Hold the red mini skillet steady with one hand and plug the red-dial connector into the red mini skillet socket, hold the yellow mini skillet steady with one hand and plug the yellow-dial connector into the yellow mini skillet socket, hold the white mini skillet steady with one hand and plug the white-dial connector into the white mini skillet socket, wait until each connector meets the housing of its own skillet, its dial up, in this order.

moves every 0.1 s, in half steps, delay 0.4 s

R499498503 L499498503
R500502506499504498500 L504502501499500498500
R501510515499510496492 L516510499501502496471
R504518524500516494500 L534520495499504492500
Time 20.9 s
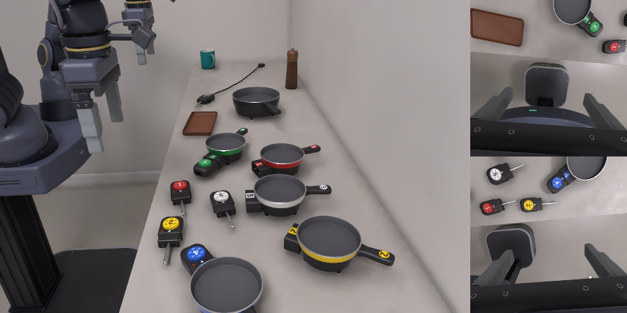C528 R441563391500600500501500400110e371485422 L435558504500600500501500400110e380483558

R509524533500520494489 L556530489500508487460
R512534542499528492500 L577540484499510484460
R515542550499534490489 L591548481500510481460
R516548558497540486500 L598552479499512477500
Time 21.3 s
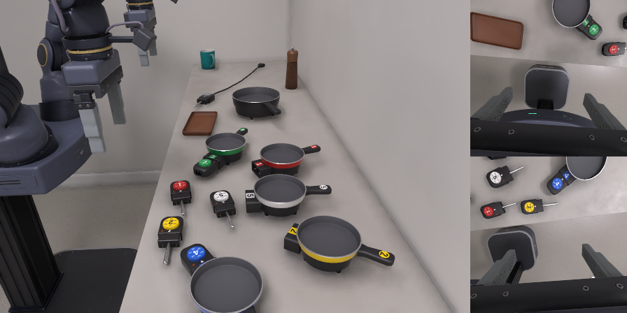C528 R441564393502600500496500400102e371485423 L437559504502600500500500400110e381484557

R516550560495544487490 L600552478497512478500
R517552562494546487500 L600552478496512476500
R518550559494544487500 L599550481496512476460
R517552562494544487500 L600550478496512476460
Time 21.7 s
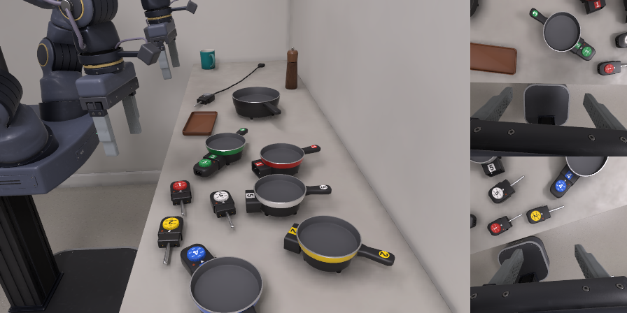C528 R444572401508600498475500403080e370485423 L454568500513599500494501400110e389486551

R516552560492544488500 L600550478497512478460
R516554560490546489500 L602552476495512479460
R516552560490546489500 L600550478494512477468
R517552562490546489500 L600550476494512477500
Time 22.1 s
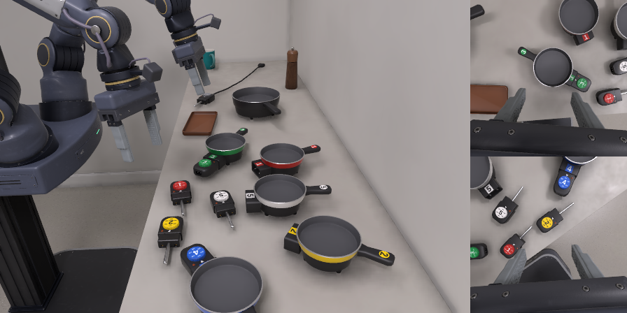C528 R449584414515598490446500416070e373485426 L476579495528596496485500401070e401493544

R515550561489544491500 L600550476494512477500
R513550557489544491500 L602550476492514477500
R512548553489542493500 L598548477492512477500
R511542549490538495500 L591544477493512479500
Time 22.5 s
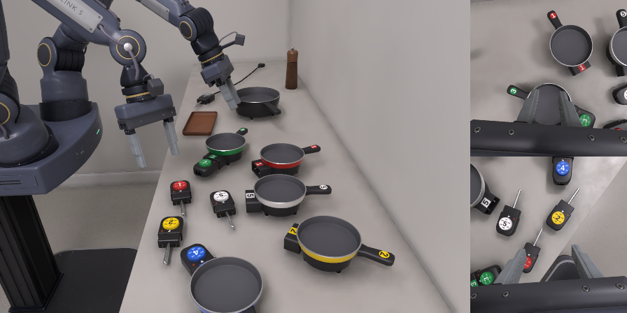C528 R453595426517596477422499438070e383485435 L497591490541590490476500403030e413503538

R508536542490532497500 L579540479493510481500
R505528534492526496500 L562530485495508485500
R504520524495518498500 L541518490496506489500
R500510513497510499500 L521506495
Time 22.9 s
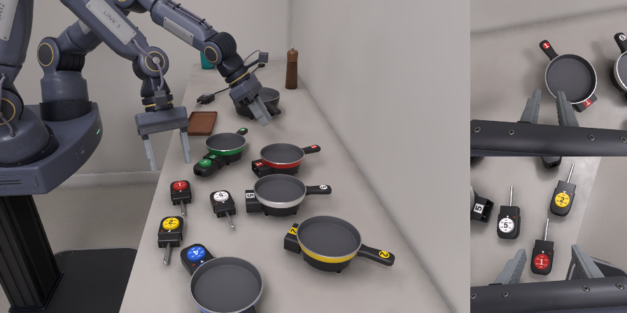C528 R456606438513593465406500465070e397490455 L518601485553583482468500405024e424519534

hold
L499498498
R498498501
hold
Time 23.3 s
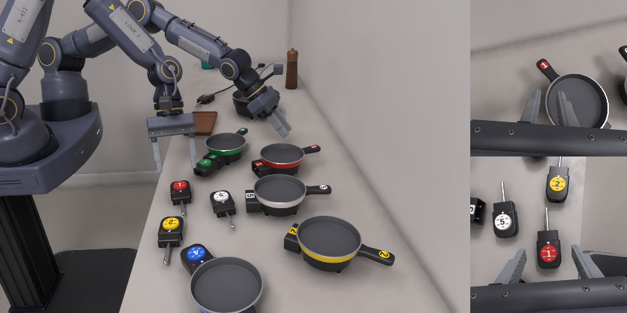C528 R457612444508591458402500481070e404496468 L530608482559577477463501407024e431533532

hold
hold
R496496501 L496496501
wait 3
R498510501 L498506501
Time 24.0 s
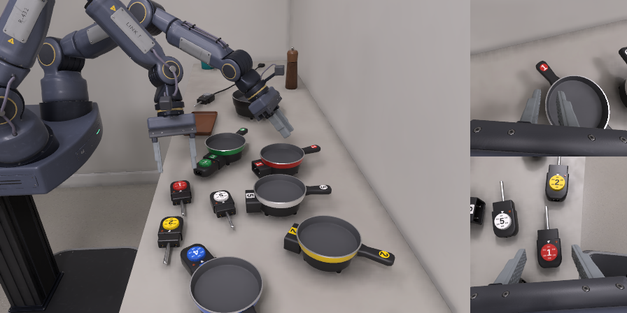C528 R457612444508591458402500482070e404497469 L530608482559577476463500407024e432534532

R498524501 L496516501
R500542500 L496532501
R500554500 L498542501499498498500
R500558500500498500500 L498542501
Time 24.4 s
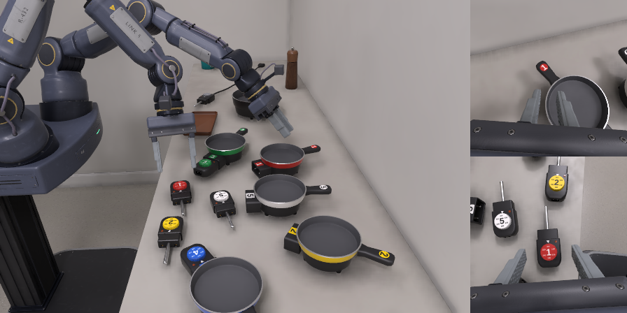C528 R457611444508591458402500482070e404496469 L530607482559577476463500407024e432534532

R498548501 L498532501
R496532501 L496522501
R498516501 L496512501
L496510501501500502500
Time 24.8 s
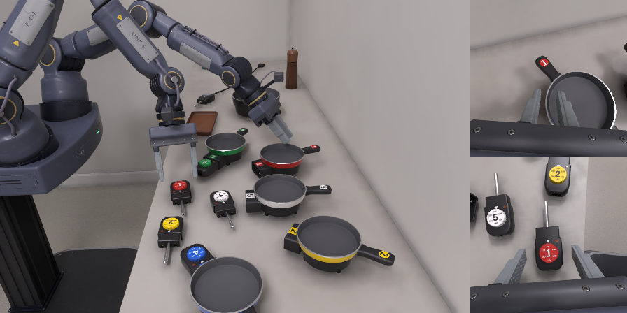C528 R457620444508591458402500482070e409501472 L530614482560577477463500407024e433537531

R500502500
hold
R500498500500500500460 L496510501501500502476
R498498501500500500460
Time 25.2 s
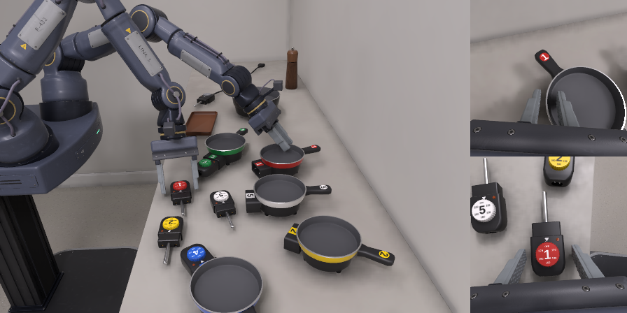C528 R457627444508591458402500481070e413506475 L530618482561576476463500407024e433539530

R498498501500500500460
hold
R500498500500500500460
R500498500500500500460
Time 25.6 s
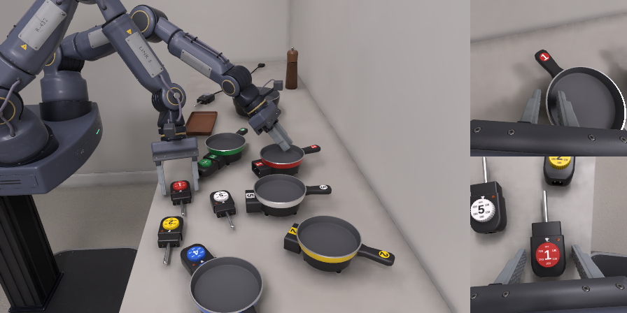C528 R457628444508591458402500481070e414507475 L530618482560576476463499407024e433539531

R498500501500500500490
R498500501500500500490
R498498501500500500490
hold
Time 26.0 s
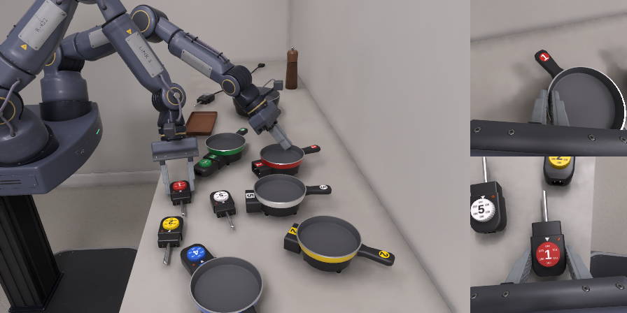C528 R457628444508591458402500481049e414507475 L530618482560576475463498407006e433539531

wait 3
R500494500
R500486500500496500500
R503478501502486499500
R505472502502476499500
R510470503504466501500
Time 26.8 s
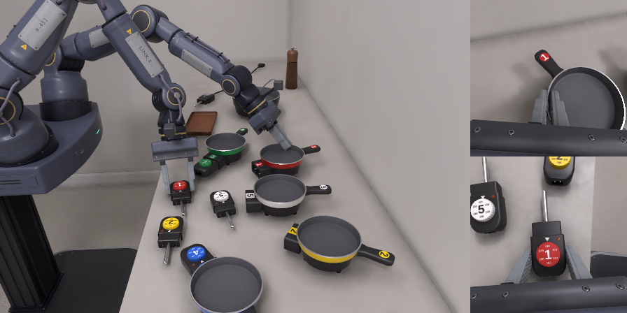C528 R457628444508591458402500481049e414507475 L530618482560576474463498407006e434539532

R515470506505454502500
R521476505506446504500
R523480507506444504500
R525486506506444504500
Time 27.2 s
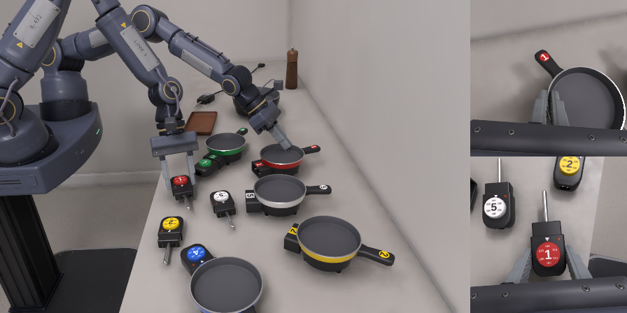C528 R459623445513591461405500469049e411503473 L530618482560576474463498407006e434539532

R527490510506444504500
R527490510504444505500
R527490510504444505500
R527492510504442505500
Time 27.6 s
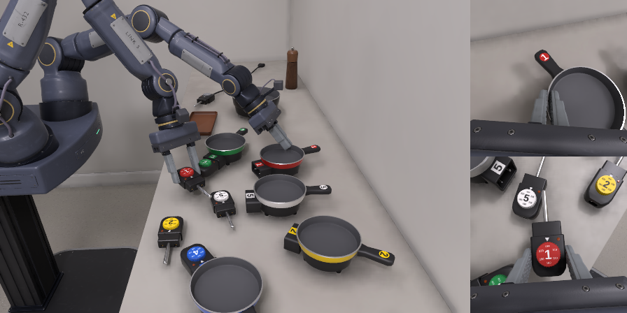C528 R463618446523593472423500436049e408498463 L530618482560576474463498407006e434539532

R524492509502444506500
R524490509502444506500
R524492509503442508500
R524496509501442508500
